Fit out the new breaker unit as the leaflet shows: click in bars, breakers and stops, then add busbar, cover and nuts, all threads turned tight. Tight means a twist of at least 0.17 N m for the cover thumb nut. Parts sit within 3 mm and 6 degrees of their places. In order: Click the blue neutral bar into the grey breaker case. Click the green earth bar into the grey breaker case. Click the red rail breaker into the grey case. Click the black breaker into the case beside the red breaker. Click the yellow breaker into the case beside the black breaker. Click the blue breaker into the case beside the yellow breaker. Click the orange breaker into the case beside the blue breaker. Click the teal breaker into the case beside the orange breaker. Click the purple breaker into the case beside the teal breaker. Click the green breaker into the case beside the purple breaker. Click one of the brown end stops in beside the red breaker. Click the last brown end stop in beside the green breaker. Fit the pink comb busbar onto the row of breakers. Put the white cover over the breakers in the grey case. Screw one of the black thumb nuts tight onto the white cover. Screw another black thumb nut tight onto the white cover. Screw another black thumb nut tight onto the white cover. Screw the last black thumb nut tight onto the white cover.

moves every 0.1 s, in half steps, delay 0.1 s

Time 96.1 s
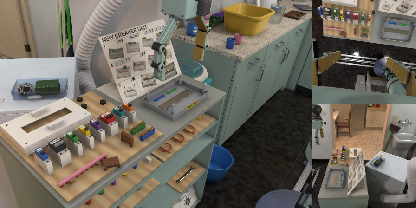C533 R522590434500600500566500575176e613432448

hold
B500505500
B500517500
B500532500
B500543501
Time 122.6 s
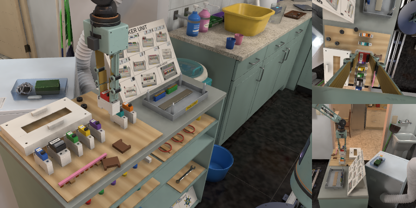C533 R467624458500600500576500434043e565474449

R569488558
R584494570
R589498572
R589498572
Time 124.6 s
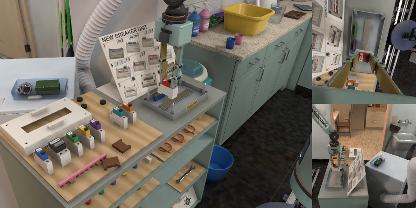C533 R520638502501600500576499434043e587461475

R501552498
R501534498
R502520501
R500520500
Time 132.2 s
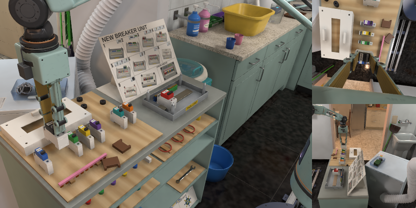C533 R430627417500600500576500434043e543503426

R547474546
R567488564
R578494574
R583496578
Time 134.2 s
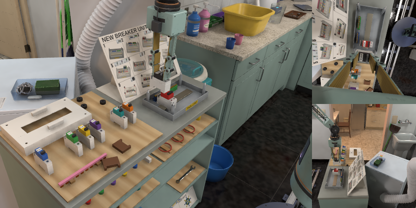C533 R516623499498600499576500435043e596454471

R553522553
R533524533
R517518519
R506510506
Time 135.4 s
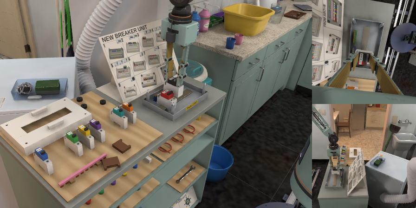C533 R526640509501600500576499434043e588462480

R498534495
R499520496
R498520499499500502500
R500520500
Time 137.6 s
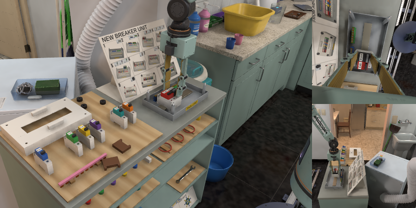C533 R526649508500600500576500435056e584465482

R495464496
R487456489500500500506
R468460470
R449472452
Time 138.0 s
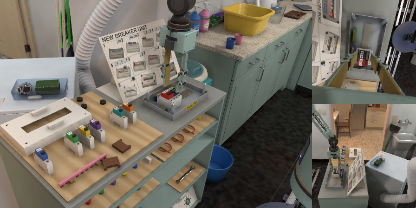C533 R524641507499600500576501434056e588461477

R428486434
R415496423
R408500417
R408502417
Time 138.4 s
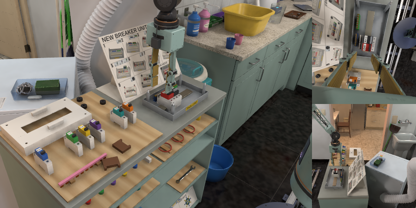C533 R507638492501600501575500434062e579465467

R407502416
R407502416
R408502417
R408502417
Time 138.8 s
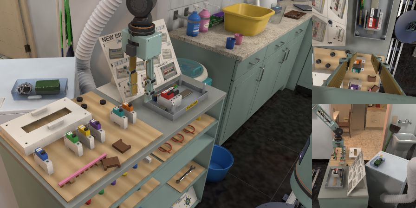C533 R487638473502600501575500434062e568472456

R407502416
R407502416
R407502416
R410504417
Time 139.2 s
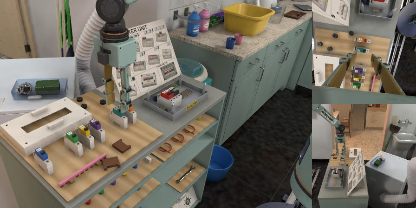C533 R467638455502600501575499434062e557482446

R418510426
R429514437
R448516454
R469512474
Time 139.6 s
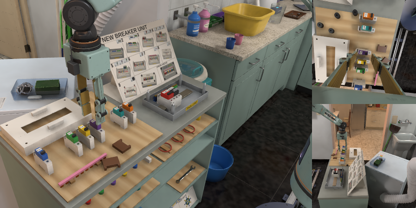C533 R450640439502600501575499434062e548493438

R486508491
hold
hold
hold
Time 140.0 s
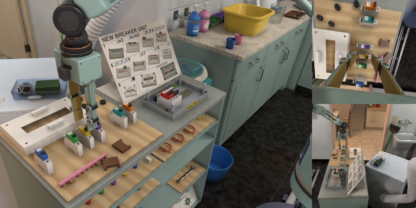C533 R448641437501600500576500434062e548494437

R500506500
R500514500
R500524500
R500528500
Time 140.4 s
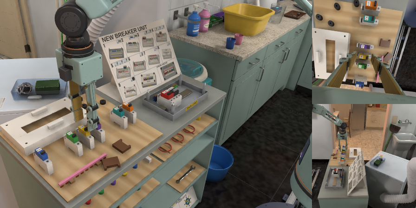C533 R447643437500600500576500435062e547495437

R501526498
R500520500
R500514500
R500508500
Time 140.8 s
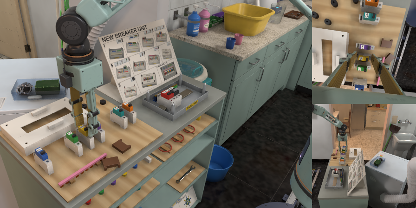C533 R447648437500600500576500435062e545498437

hold
hold
R500500500500500500469
hold
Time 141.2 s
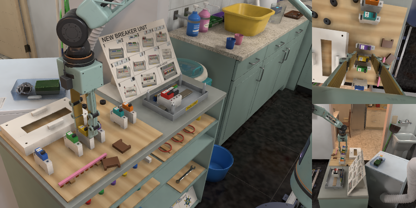C533 R448649437500600500576500435062e545498437

hold
hold
hold
hold
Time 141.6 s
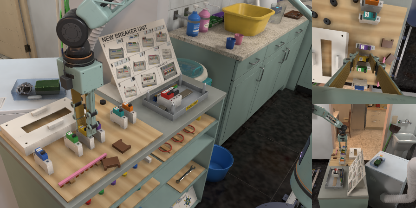C533 R448649437500600500576500435043e545498437

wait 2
R500492500
R500480500
R500460500
R500444500
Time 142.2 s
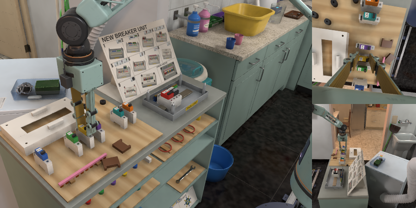C533 R448646437500600500576500435043e547495437

R503430503
R509422510
R524424523
R542428538
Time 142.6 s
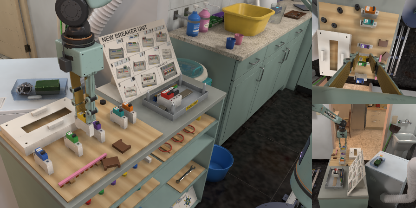C533 R449630438499600500576501435043e554486438

R561442555
R575458571
R583478578
R583490578
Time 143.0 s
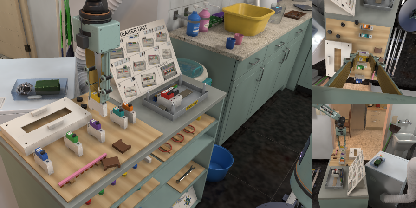C533 R463619451498600500576501435043e567472446

R585498579
R585498579
R585500579
R583500578
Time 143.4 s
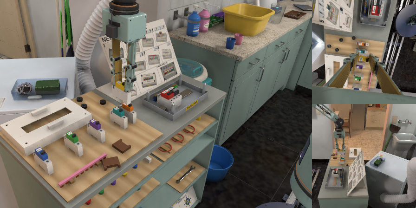C533 R479619466498600499576501435043e576465453

R583500578
R585498579
R585500579
R583500578
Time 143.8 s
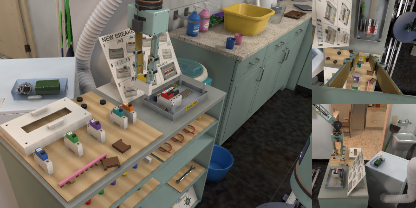C533 R500619485498600499576501435043e589457464

R583500578
R585502579
R583512578
R578522574
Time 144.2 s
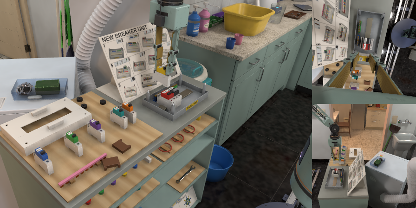C533 R518619503498600499576501435043e599453472

R565532561
R549540547
R530536530
R512524513
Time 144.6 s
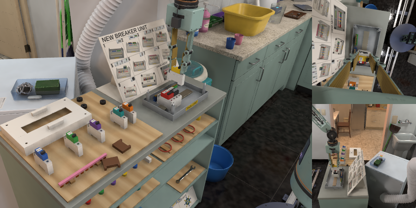C533 R531627515499600499576500435043e601454480

R505510504
hold
R500500500
hold
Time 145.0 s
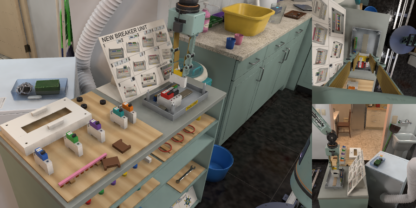C533 R532629516500600500576500435043e600454480

R500504500
R500526500
R500552500
R498568499
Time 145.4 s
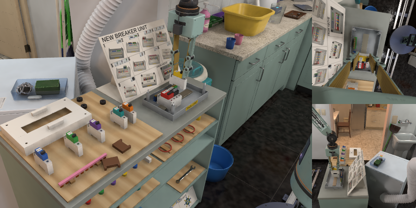C533 R532635516500600500576500435043e596457482

R498566499
R497552497
R498534495
R497520497
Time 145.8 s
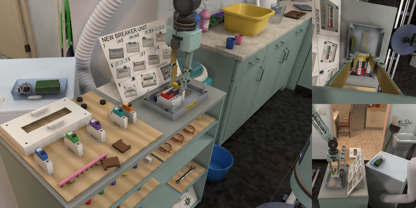C533 R531646515500600500576500435043e589463485

R498520499
R500522500
R500520500
R500518500
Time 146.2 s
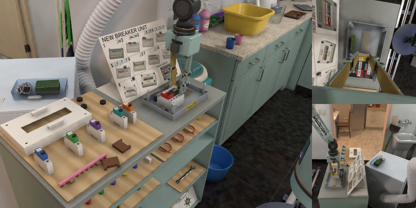C533 R531649515500600500576500435043e587465486

hold
R500510500
R500502500
R500500500
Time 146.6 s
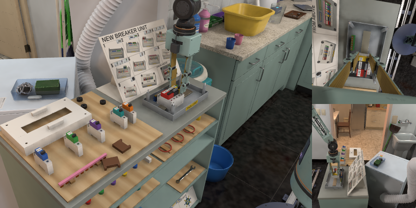C533 R531649515500600500576500435043e587465486

hold
hold
R500500500500500500513
hold
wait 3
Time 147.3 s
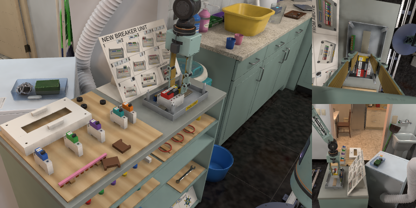C533 R531649515500600500576500435056e587465486

hold
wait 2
R500490500
R500480500
R497466497
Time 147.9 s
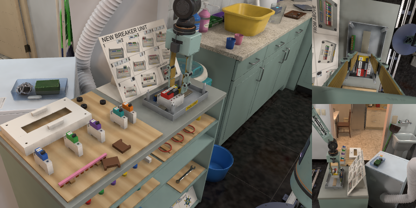C533 R531647515500600500576500435056e589463485

R489458490500500500506
R471460473
R455468454
R433486436
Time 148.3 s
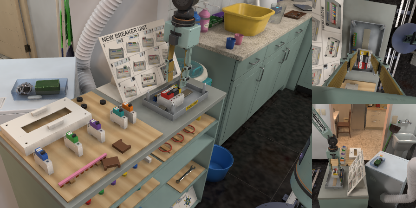C533 R526639509499600500576501435062e591460479

R423496424
R414502419
R413500416
R414500414
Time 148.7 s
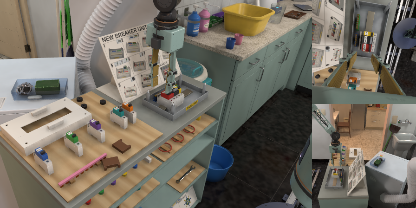C533 R508638492501600501575500434062e581464468

R414502414
R413500416
R415500417
R413502416
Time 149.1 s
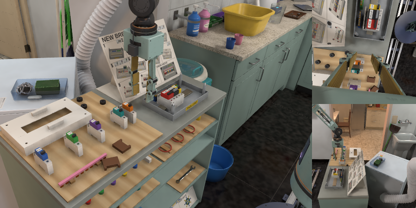C533 R489638473501600501575500434062e571470457

R413502416
R413502416
R413502416
R413502416
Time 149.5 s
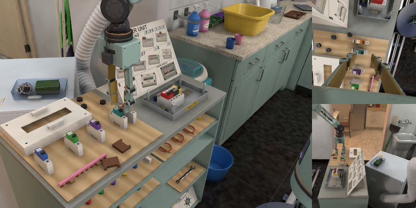C533 R470638455501600501576500434062e561479447

R415502417
R413500416
R411502416
R413502416
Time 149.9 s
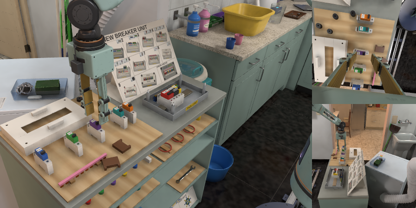C533 R451638436502600501575499434062e550491437

R413502416
R413502416
R414506419
R422512426
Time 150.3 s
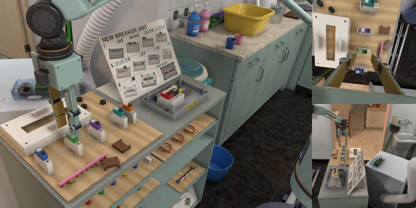C533 R433638418502600501576499434062e540507426

R433516438
R452516456
R469514474
R484506490
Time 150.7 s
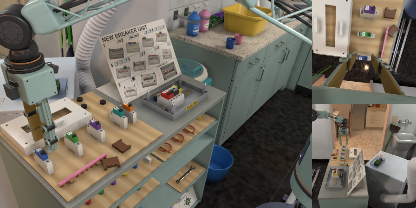C533 R422640407501600501576500435062e533521420

hold
hold
R499506502
R500516500
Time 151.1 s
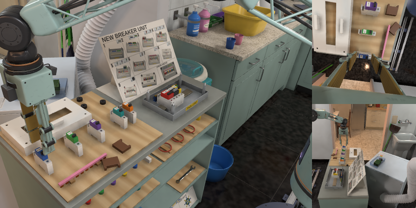C533 R422641407500600500576500435062e533520420

R500524500
R500526500
R499526502
R498520499
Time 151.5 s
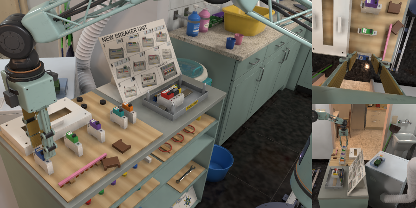C533 R422647407500600500576500435062e532523420

R498512499
R500508500
hold
hold
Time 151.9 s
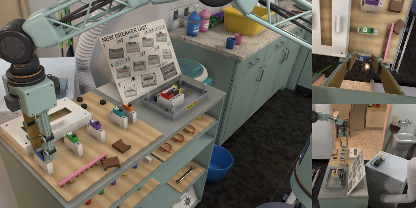C533 R422649407500600500576500435062e532523420

hold
R500500500500500500469
hold
hold
hold
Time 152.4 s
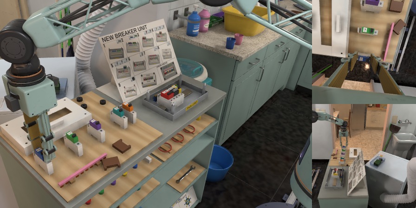C533 R422649407500600500576500435043e532523420

hold
hold
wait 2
R500492500
R502480501
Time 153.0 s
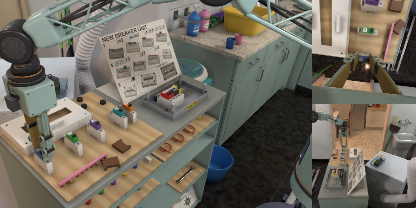C533 R422648407500600500576500435043e532523420

R510460508
R519442519
R538426537
R555420555
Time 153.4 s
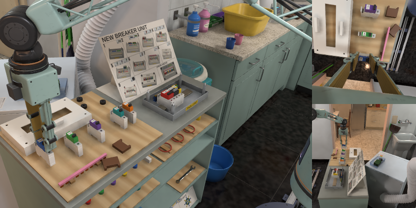C533 R426637411499600500576501435043e538512423

R571426570
R579438577
R583458582
R583472582
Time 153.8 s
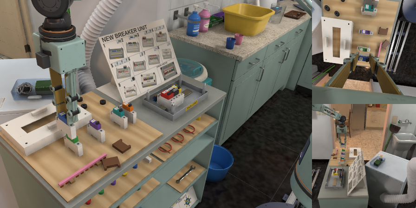C533 R443624428497600499576502435043e552489433

R581488582
R581496582
R583500582
R583500582
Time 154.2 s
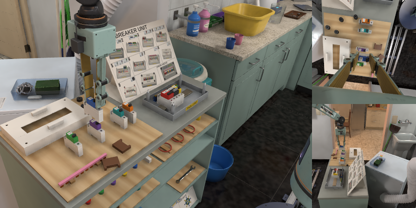C533 R461622446498600499576501435043e563476442

R584500581
R583500582
R581498582
R581500582
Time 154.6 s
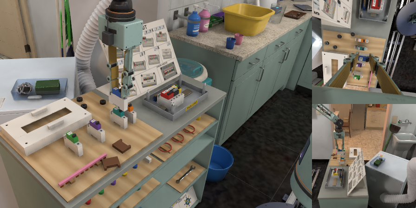C533 R479622464498600499576501435043e574467452

R583500582
R583500582
R583500582
R581500582
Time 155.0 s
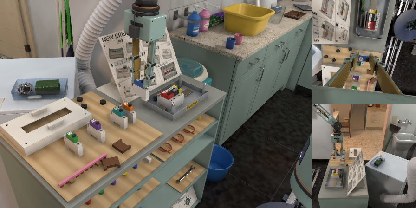C533 R497622481498600499576501435043e585460461

R581500584
R581498582
R581500582
R581500582
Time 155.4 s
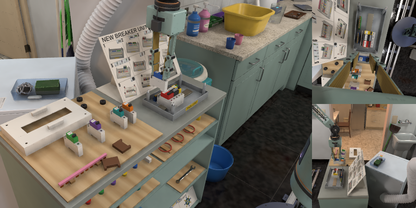C533 R515622499498600499576501435043e595455470

R581504582
R576510578
R561518562
R545524546
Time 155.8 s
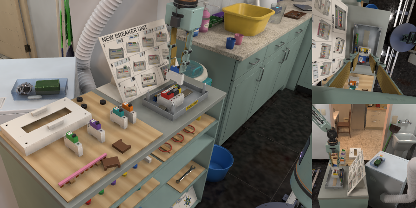C533 R531624515498600498576500435043e603452479

R524524528
R511520512
R501510503
hold
